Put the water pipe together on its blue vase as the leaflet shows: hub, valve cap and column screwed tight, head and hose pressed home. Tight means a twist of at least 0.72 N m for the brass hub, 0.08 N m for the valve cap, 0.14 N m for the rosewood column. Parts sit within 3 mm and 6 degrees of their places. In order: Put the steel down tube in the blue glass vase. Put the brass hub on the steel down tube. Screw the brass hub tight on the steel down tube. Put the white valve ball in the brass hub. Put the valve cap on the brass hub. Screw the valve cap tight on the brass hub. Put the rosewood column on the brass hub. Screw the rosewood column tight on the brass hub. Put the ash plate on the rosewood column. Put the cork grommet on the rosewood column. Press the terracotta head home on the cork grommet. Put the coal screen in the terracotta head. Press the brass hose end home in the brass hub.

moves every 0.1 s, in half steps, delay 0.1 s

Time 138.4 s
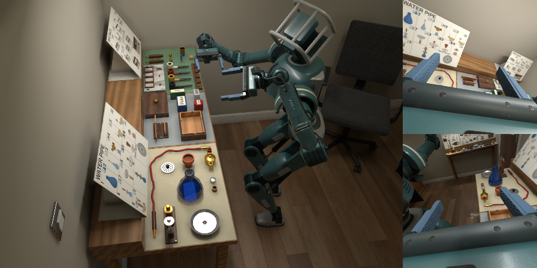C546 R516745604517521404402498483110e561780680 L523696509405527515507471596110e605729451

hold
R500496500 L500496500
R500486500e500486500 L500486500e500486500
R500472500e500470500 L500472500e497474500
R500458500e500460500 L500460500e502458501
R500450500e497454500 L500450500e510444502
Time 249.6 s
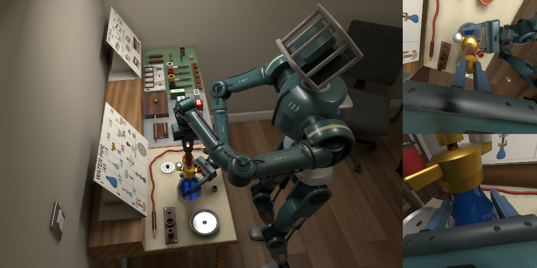C546 R487800471421518441440500580076e526744563 L489749474501600501599499514015e533709415

L496506501502620498500e498492502
R500516500 L495506503502622498500
L495506503502616498500
L496506501502588498500
L496506501502560498500
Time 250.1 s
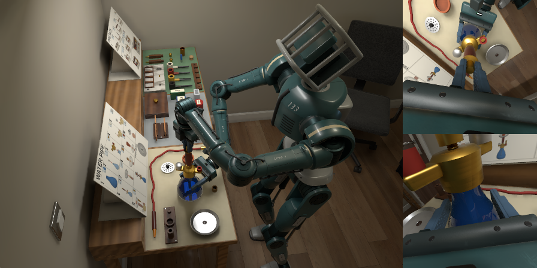C546 R487800471421518441440500580076e526745563 L489749474500600501559500419015e533708415

L498506502500544498500
L498506502500540498500
L498506502500542498500
L498506502500542498500
L498506502500540498500
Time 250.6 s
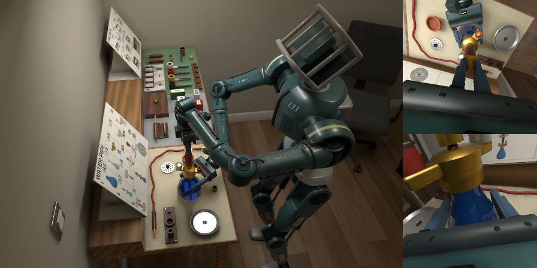C546 R487800471421518441440500580076e526745563 L489749474500600501517501401015e533709415

L498506502500540498500e500496500
L498506502500542498500
L498506502500542498500
L496506501500540498500
L496504501500546498500
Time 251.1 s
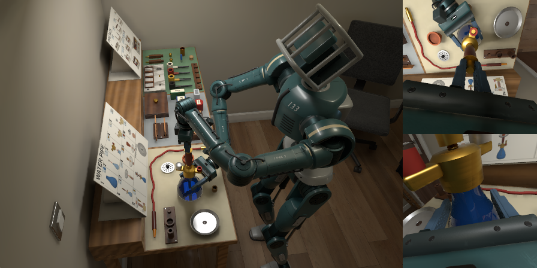C546 R487800471421518441440500580076e526744562 L489749474500600501480501402015e533708415

L498506502500574498500
L498506502502604498500
L498506502502618498500e498498500
L498506502500622498500
L496506499500622498500
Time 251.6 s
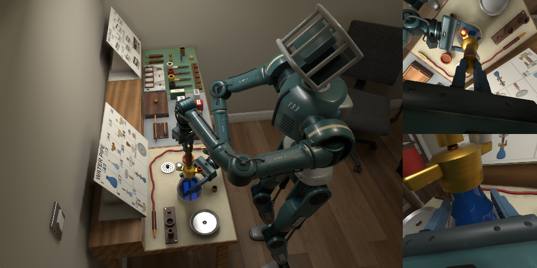C546 R487800471421518441440500580076e526744562 L489749474500600501418501442015e533708415

L496506499502622498500
L496506499502622498500e498498500
L496506499502622498500
L496506499502620498500
L498506500502620498500e498500500
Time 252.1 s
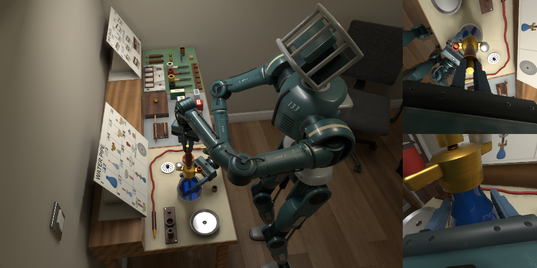C546 R487800471421518441440500580076e526744562 L489749474501600501408500539015e533707415

L496506499502622498500
L496506499502622498500
L496506501502622498500
Re498502498 L496506501502614500500e500496500
L496506501500572500500
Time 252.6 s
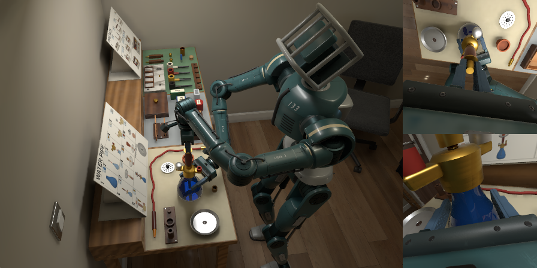C546 R487800471421518441440500580076e526744562 L489749474501600501506499600015e533708415

L496506499500528498510
hold
hold
L496506501500500500500
hold
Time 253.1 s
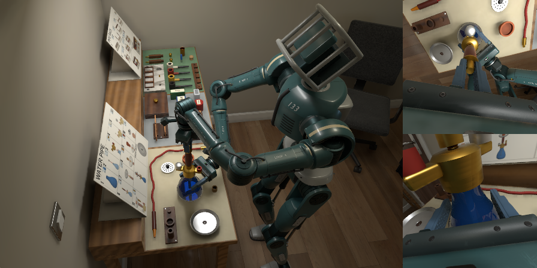C546 R487800471421518441440500580076e526744562 L489749474501600501537499593015e533707415

hold
hold
hold
L498502500500492500500
L498502500500450500500
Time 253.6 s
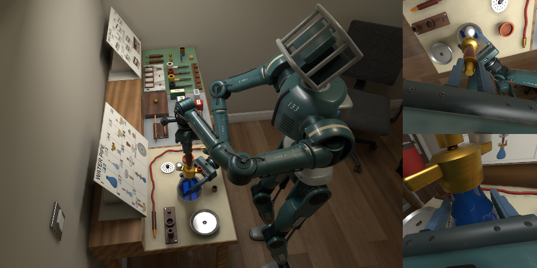C546 R487800471421518441440499580076e526744562 L489750474501600501537499593025e533707415

L498502498500404500500
L498502498498384500500
L498502500498380500500e502496498
L498502500498380500500
L496502497498380500500
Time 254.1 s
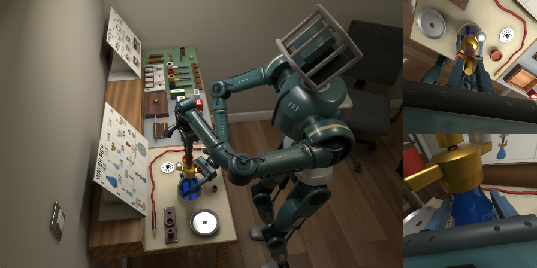C546 R487800471421518441440499580076e525744562 L489750474501600501449500586025e533707415

L498502500500380500500
L498502502500380500500e500502500
L496502499498380500500
L496502499498380500500
L498502500498380500500e498500500
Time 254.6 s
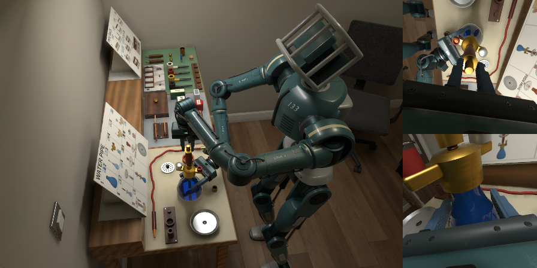C546 R487800471421518441440499580076e526744562 L489750474501600501400501491025e533708415

L498502500500380500500
L498502500500380500500
L498502500498380500500e498500500
L498502500498380500500
L496500499500380500500
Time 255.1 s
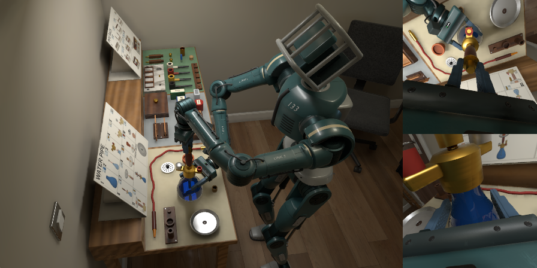C546 R487800471421518441440499580076e526744562 L489750474501600501454501411025e533708415

L496500499500380500500e500500498
L498502498498380500500
L498502498498380500500
L498502500500388500500
L498502500500428500500
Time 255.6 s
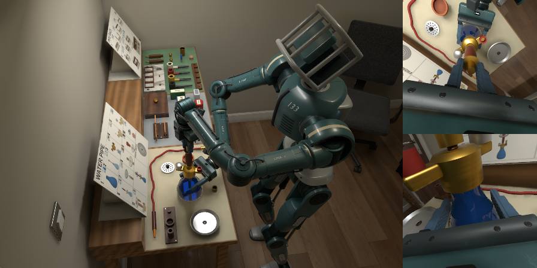C546 R487800471421518441440499580076e525744562 L489749474501600501568500427025e533709415

hold
hold
hold
L498502498500500500475
L501502496500508500500
L500504498500550500500e501490494
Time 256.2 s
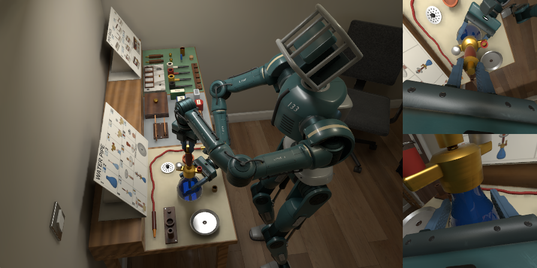C546 R487800471421518441440499580076e525744562 L489750474501600501582500443024e533710415

L498504500502594498500
L498504500502616498500
L498504498500620498500
L498504498500620498500
L498504498500620498500e500496498
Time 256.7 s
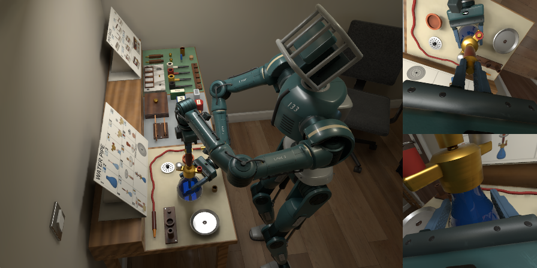C546 R487800471421518441440499580076e525744562 L490750474501600501516501401015e533709414

L498502500500620498500
L498502500502620498500
L498502498502620498500
L498502498502620498500e498498498
L498502498502620498500
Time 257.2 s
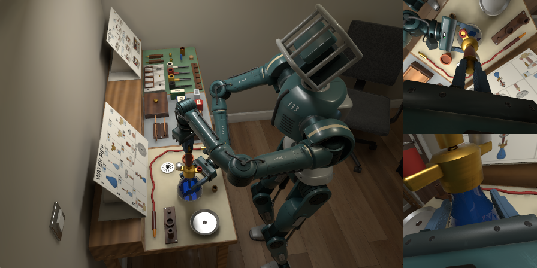C546 R487800471421518441440499580076e525744562 L490750474500600501418501443015e534709414

L498502500502620498500
L498502500502620498500e498498500
L498502500502622498500
L498502498502622498500
L498502498502620498500e498498500
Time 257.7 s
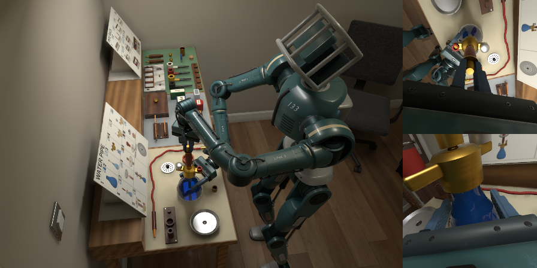C546 R487800471421518441440499580076e526744562 L490750474500600501413500549015e534708414

L498502498500620498500
L498502498500620498500
L498502498500620498500e500496502
L498502498500612498500
L498502498500570498500
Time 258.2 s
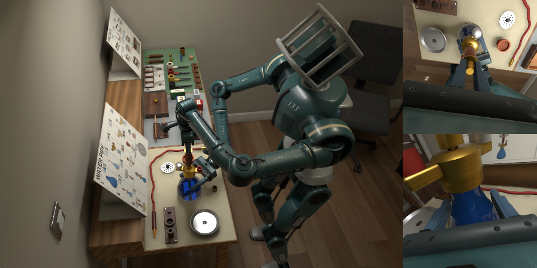C546 R487800471421518441440499580076e526744562 L490750474500600501506499600015e534707414

L498502500500526498510
hold
L498502500
hold
L498502500500492498500
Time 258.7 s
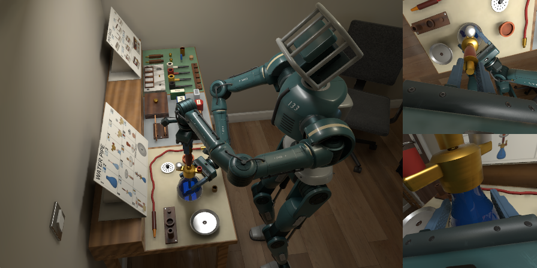C546 R487800471421518441440499580076e526744562 L490750474500600501537499593025e534707414

L498502500500450498500
Re498504498 L498502500498406500500e500498500
L498502500498384500500
L498502498498380500500
L496502497498380500500e502500498
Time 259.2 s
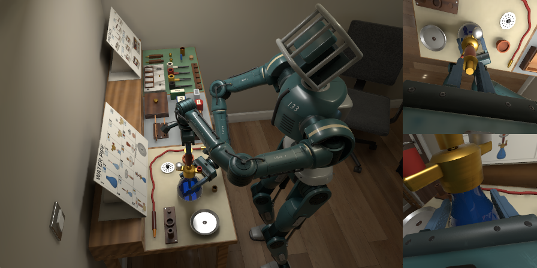C546 R487800471421518441440499580076e525744562 L490750474501600501480499598025e534707414

L496502499498380500500
L496502499498380500500
L498502500500380500500e500500500
L498502500500380500500
L498502498498380500500
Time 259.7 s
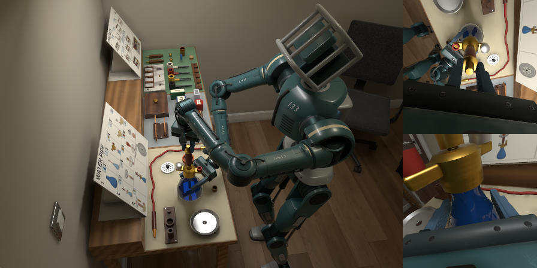C546 R487800471421518441440499580076e525744562 L489750474501600501403501525025e534708414

L498502500498380500500
L498502500498378500500e500500498
L498502500498380500500
L496500499498380500500
L496500499500380500500e500500498
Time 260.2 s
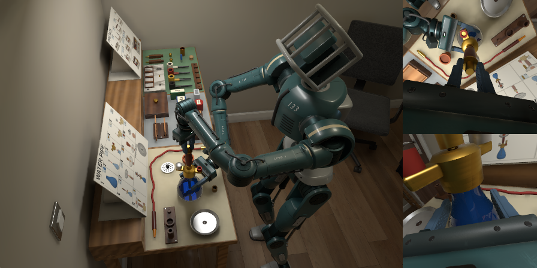C546 R487800471421518441440499580076e525744562 L490750474501600501428501431025e534708414

L498502500500380500500
L498502500498380500500
L498502500498380500500
L498502500500380500500e501496496
L498502498500380500500
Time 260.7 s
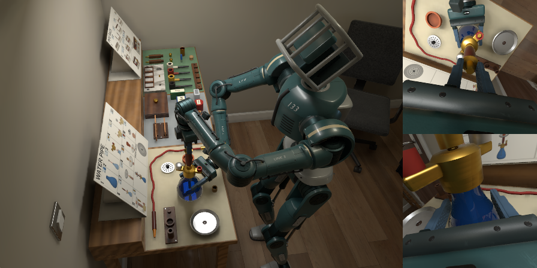C546 R487800471421518441440499580076e525744562 L489750474501600501541500409025e533709415

L498500498498380500500
L498502500498388500500
L498502500500430500500
L498502500500474500500
hold
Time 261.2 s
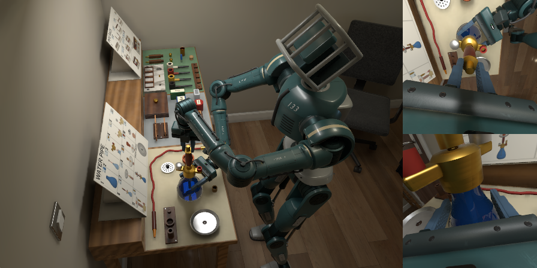C546 R487800471421518441440499580076e525744562 L490750474501600501598499482025e533710415

hold
L496502499500500500475
L498502500500508500500
L498502500500550500500
L498502500502596500500
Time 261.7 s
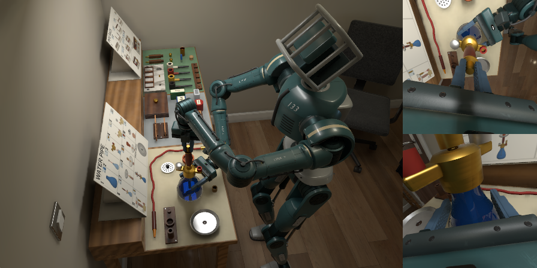C546 R487800471421518441440499580076e525744562 L490750474501600501598499478016e533710415

L498504500502616498500e500496498
L498504500502620498500
L498504500500620498500
L498502500500620498500
L498502498502620498500e501494496
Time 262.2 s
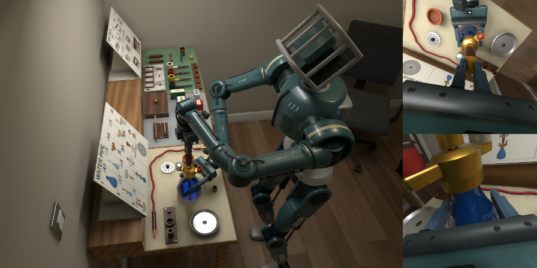C546 R487800471421518441440499580076e525744562 L490750474500600501527501404015e533709415

L498502498500620498500
L498502500500620498500
L498502500500620498500
L498502500500620498500e500496500
L498502500500620498500
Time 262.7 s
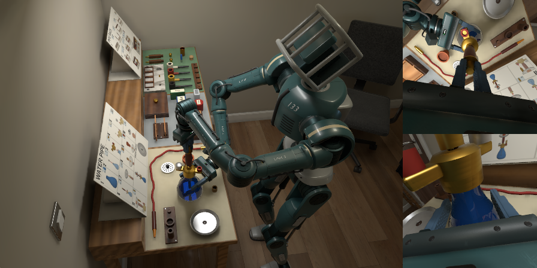C546 R487800471421518441440499580076e525744562 L490750474500600501433501426015e534709414

L498502500500622498500
L498502500500622498500
L498502498500620498500e498496500
L498502498500620498500
L498502500500620498500
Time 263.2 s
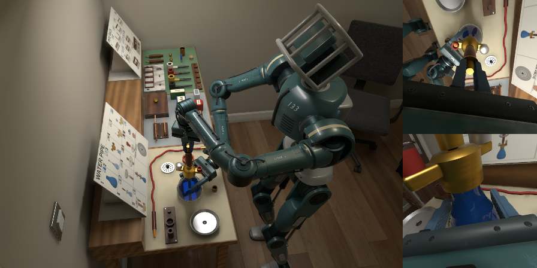C546 R487800471421518441440499580076e525744562 L489750474500600501408500539015e534708414

L498502500501620496500e498498502
L498502500501620496500
L498502498500620498500
Re500506498 L498502498502620498500e500496498
L498502500502612498500
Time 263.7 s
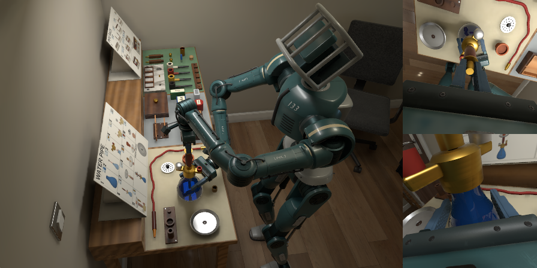C546 R487800471421518441440499580076e525744562 L490750474500600501495499600015e534708414

L498502500500570498500
L498502500500526498530
hold
hold
hold
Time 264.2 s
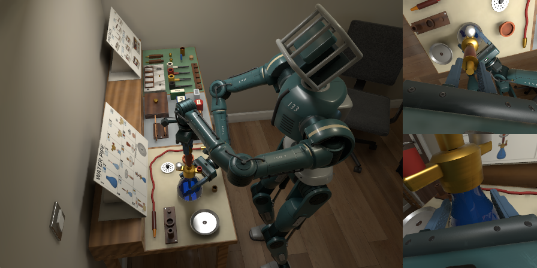C546 R487800471421518441440499580076e525744562 L490750474501600501537499593034e534707414

hold
hold
L498502500500492500500
L498504500500456500500
L498504498500416500500
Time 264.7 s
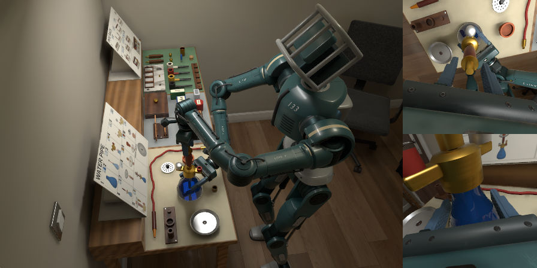C546 R487800471421518441440499580076e525744562 L490750474501600501531499595045e534707414

L498504498498394500500e500496502
L496504499498390500500
L496504499498392500500
L498506500500392500500
L498506500500390500500
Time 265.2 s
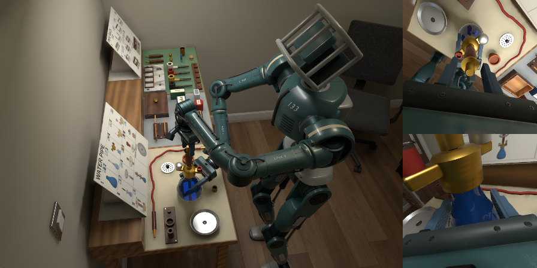C546 R487800471421518441440499580076e525744562 L489751474501600501439500579045e534708414

L498506500498390500500e500502500
L498506500498392500500
L498504500498392500500
L498504498498390500500e500502500
L498504500500390500500
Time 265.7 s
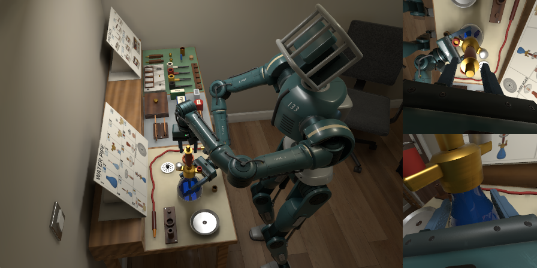C546 R487800471421518441440499580076e525744562 L490752474501600501400501500045e534709414

L498504500500392500500
L498506500500392500500e500498498
L496506499498392500500
L496504497498390500500
L498504500500390500500
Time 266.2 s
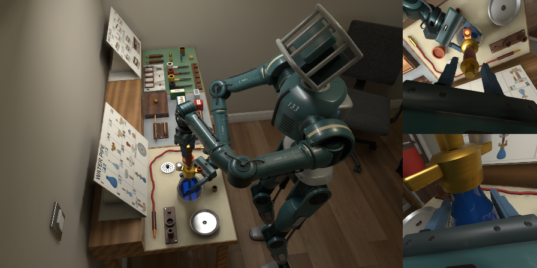C546 R487800471421518441440499580076e525744562 L489753474501600501457501410045e534709414

L498504500500392500500
L498506500500392500500
L498506500500398500500e500500498
L498504500500436500500
hold
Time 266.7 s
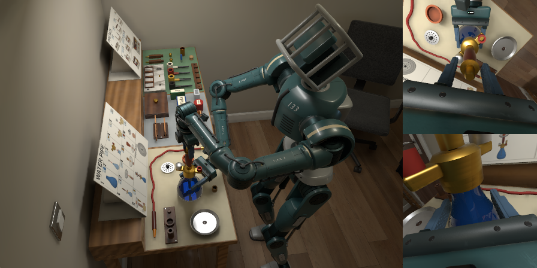C546 R487800471421518441440499580076e525744562 L490754474501600501549501413045e534711414

L498500500500496498500
hold
hold
L498504500500502500460
L498504500500508500460
L498504500500546500460
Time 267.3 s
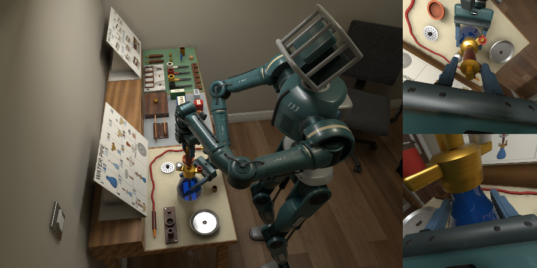C546 R487800471421518441440499580076e525744562 L490754474501600501552501415044e534711414

L496502499500586500465
L496502499502606500500
L496502499502610500500
L496502499502610500500e500494498
L498502500502610498500
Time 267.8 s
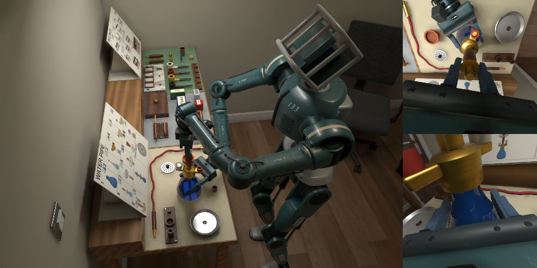C546 R487800471421518441440499580076e525744562 L490754474501600501481501402033e534711414

L498502502502610498500
L498502502502610498500
L498502502502610498500e500492498
L498502502502610498500
L498502502503610496500
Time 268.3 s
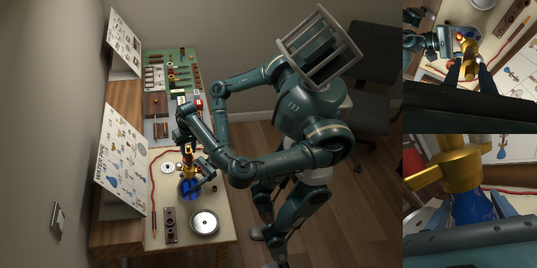C546 R487800471421518441440499580076e525744562 L490754474500600500406500465033e534710414

L498502502503612496500
L500502502503610496500
L500502500500610498500e500496500
L500502500500610498500
L500502500500610498500
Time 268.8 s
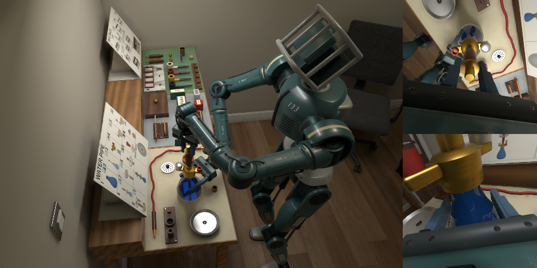C546 R487800471421518441440499580076e525744562 L489754474500600501416499553033e534710414

L500502500500602498500
L500502500500592498500e500496500
L500502500500578498500
L500502500500564498500
L500502500500552498500
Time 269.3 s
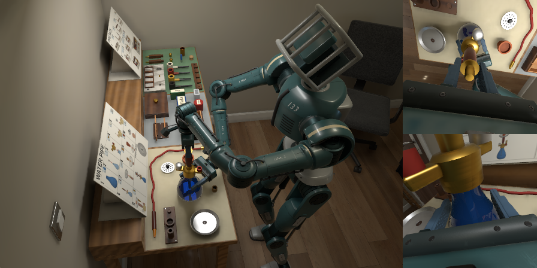C546 R487800471421518441440499580076e525744562 L489754474501600501499499600033e534709414

L500502500500542498500
L500502500500532498500
L500502500502524500500
L498502500502514500500
hold
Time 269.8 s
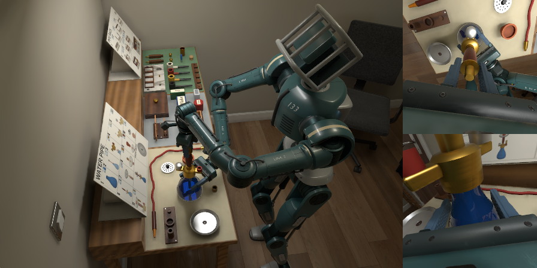C546 R487800471421518441440499580076e525744562 L489754474500600501535499594033e534709414

L500502500500500498500
hold
L500502500500502498500
L500504500500512498500
L500504500500524498500
L500504500500530498500
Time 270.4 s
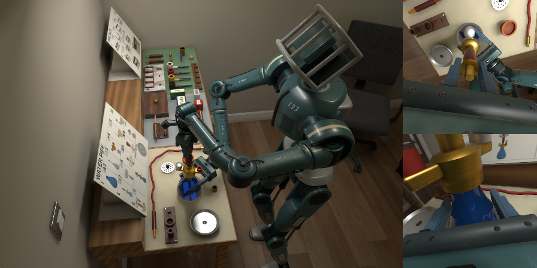C546 R487800471421518441440499580076e525744562 L489754474500600501543499590033e534709414

L498504500502532498500e500496498
L498504500502532498500
L500504500500528498500
L500504500500518498500
hold
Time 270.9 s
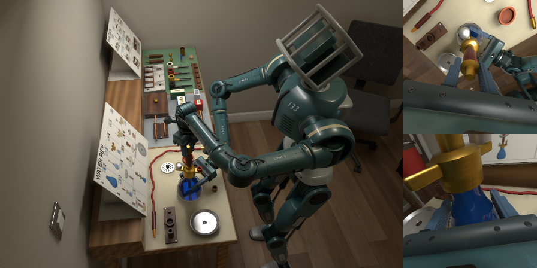C546 R487800471421518441440499580076e525744562 L489754474500600500566500576033e534709414

hold
L498504500502500498512
hold
hold
hold
